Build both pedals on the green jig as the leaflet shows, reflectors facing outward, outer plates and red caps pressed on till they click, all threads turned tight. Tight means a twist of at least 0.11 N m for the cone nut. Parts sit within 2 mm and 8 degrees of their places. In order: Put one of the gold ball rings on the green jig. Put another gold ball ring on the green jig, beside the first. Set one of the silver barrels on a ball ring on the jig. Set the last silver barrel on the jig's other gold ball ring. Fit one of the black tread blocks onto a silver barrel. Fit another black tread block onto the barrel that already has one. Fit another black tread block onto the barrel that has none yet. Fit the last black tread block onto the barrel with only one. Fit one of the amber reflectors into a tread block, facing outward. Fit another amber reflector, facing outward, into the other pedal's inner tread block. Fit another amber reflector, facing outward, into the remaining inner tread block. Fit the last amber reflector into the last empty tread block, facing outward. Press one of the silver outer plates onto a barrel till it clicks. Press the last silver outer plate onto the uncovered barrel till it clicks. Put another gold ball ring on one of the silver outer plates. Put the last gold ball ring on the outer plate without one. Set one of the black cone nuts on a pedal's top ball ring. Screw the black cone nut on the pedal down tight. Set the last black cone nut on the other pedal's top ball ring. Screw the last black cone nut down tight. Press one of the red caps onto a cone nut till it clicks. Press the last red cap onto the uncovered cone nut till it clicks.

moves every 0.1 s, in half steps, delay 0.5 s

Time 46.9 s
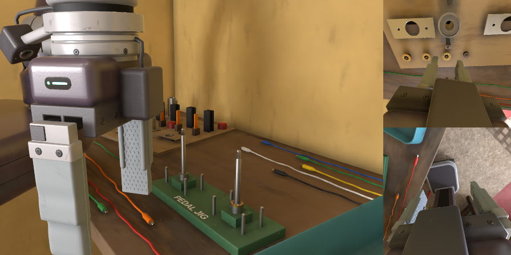C514 R484535314501600500471500404094e437427314 L451562506501600499555499417038e447451461

hold
L500498496
hold
L501498497
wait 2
L501508497
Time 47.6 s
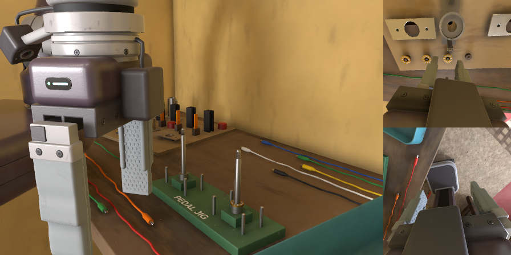C514 R484535314501600500471500404094e437427314 L451564506500600500555500417038e447453463

L501518497
L502526499
L500528500
L499522498
L501510497501500502500
hold
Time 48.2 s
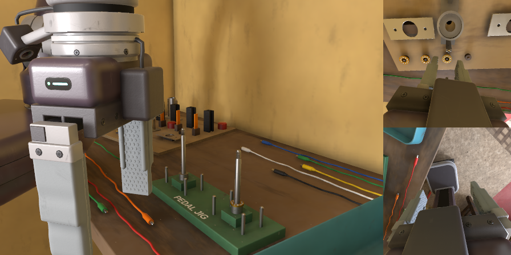C514 R484535314501600500471500404094e437427314 L451565506500600500555500417038e447453463

hold
L499498498
L499498498500500500462
hold
hold
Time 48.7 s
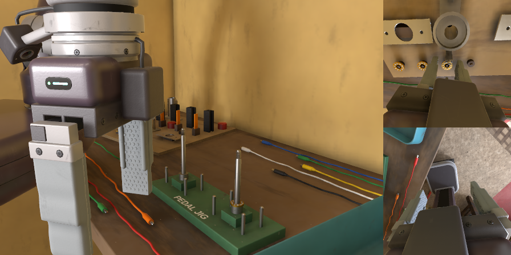C514 R484535314501600500471500404094e437427314 L451571506500600500555500417038e447457466

hold
hold
hold
L499486498
L502470496
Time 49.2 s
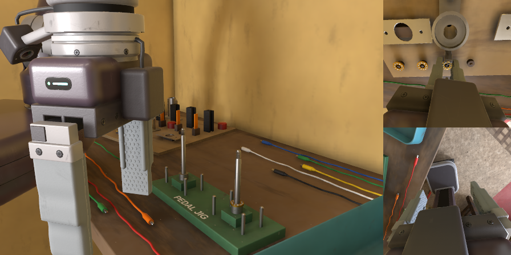C514 R484535314501600500471500404094e437427314 L451571506500600500555500417020e447457466

L514454484
L529444470
L546444452
L561450438499500498500
L568458431
L569464429
L567468427
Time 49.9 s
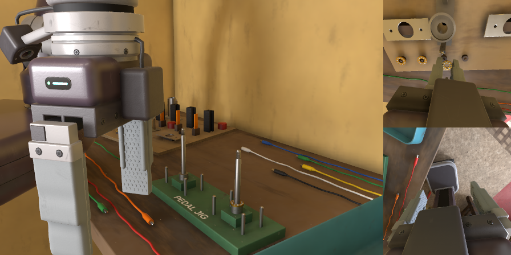C514 R484535314501600499471500404094e437427314 L453563504500600501555501417020e448453462

L566468425
L564470422
L564472417
L560474415
L555474414
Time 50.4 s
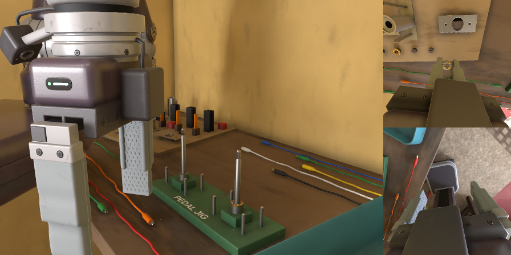C514 R484535314500600499471500404094e437427314 L470552487500600501555501417020e455441447

L551476411
L546476407
L538476406
L531478403
L524478400
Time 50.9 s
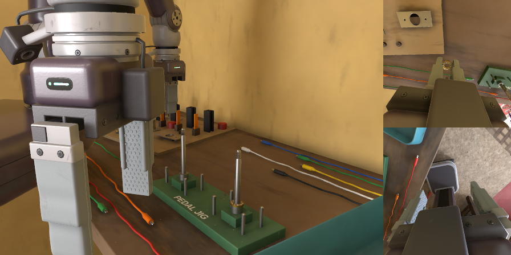C514 R484535314500600499471500404094e437427314 L488544465500600502555501417020e461434432

L518478397
Re500502500 L508480396e482482464
L499482397
L488486401
L481492410
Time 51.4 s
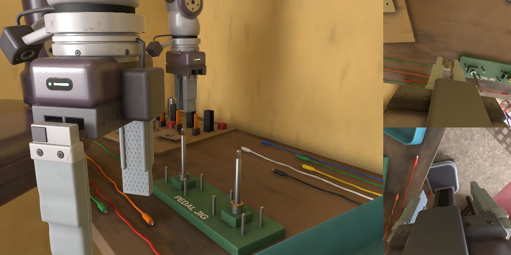C514 R484535314500600499471500404094e437427314 L499538440500600502555501417020e460429417

L482506438
L489516467
L495514489
hold
hold
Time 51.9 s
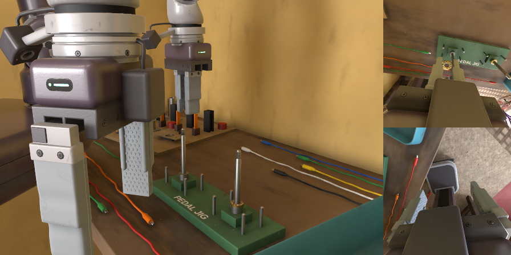C514 R484535314500600500471500404094e437428314 L499534413501600502555501417020e454426407

hold
L497508499
L497518499503500501500
L497518499
L499514498
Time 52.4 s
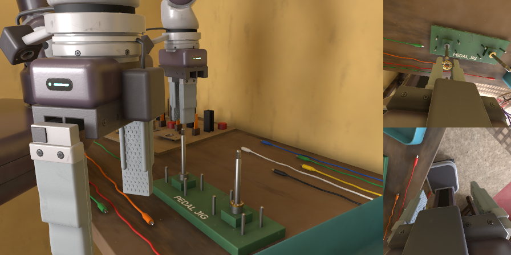C514 R484535314500600500471500404094e437428314 L498537406501600500555500417020e453426405

L499512498
L498510501
hold
hold
hold
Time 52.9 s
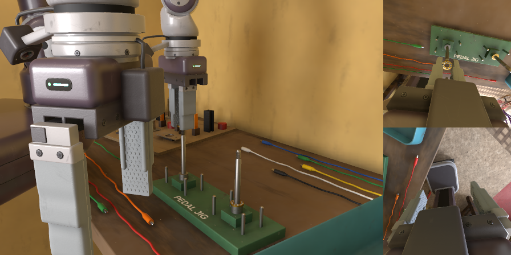C514 R484535314500600500471500404094e437428314 L497540406501600501555501417020e456427405

hold
hold
L498500501
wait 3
L497510499
L497522499
L498534501
L498544501
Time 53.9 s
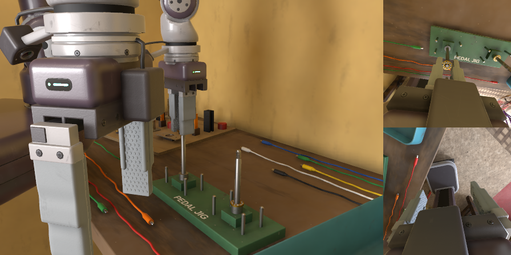C514 R484535314500600500471500404094e437428314 L497542406501600501555501417020e458428405

L497548502
L497546502
L497542502
L497536502
L497526502
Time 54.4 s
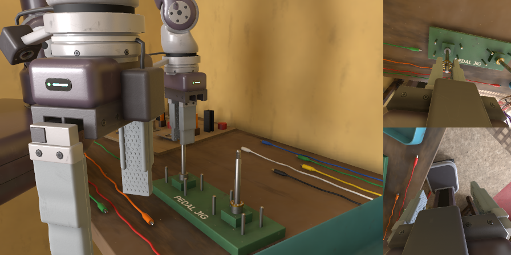C514 R484535314501600500471500404094e437428314 L498548406501600501555500417021e463429405

L497514502
L497506502
hold
hold
L497498502500500500511
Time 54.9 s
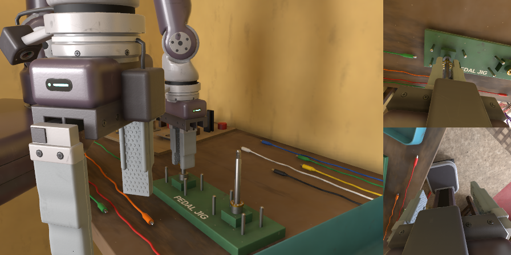C514 R484535313500600500471500404094e437428314 L498560406501600501555500417021e475436405

hold
hold
hold
hold
hold
L500484500
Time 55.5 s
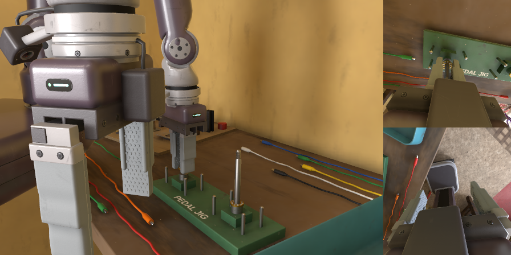C514 R484535313500600500471500404094e437428314 L498561406501600501555500417026e477438405

L500464500
L497442499
L497426499
L499418498
L502416503
L511428529
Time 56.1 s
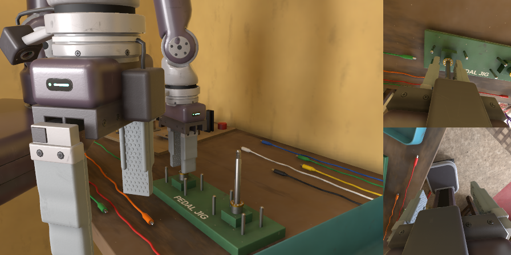C514 R484535314500600500471500404094e437428314 L498560407501600501555500417032e475437405

L522446557499498503511
L525470581499496503500
L520488596500494500500
L510498602
L502502605503496501500
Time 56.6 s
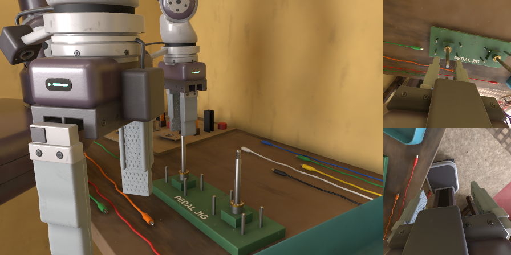C514 R484535314500600500471500404094e437428314 L498540407502600501555500417032e456427405

L492504604503496501500
L485504604503496501500
L478504604504494500500
L472506602
L466506599503496501500
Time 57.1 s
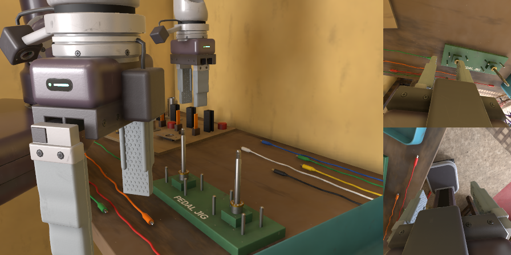C514 R484535314500600500471500404094e437428314 L502532426501600500558499418043e457426411

L459506597503494501500
L455506594503494501500
L452506594503496501500
L451508592503496501500
L449508591503494501500
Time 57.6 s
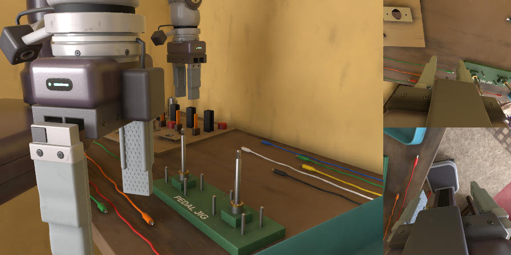C514 R484535314500600500471500404094e437428314 L498534457501600500561499421043e461429423

L445508589503494501500
L444508587503494501500
L445510589501492502500
L445514589501492502500
L446522583503492501500
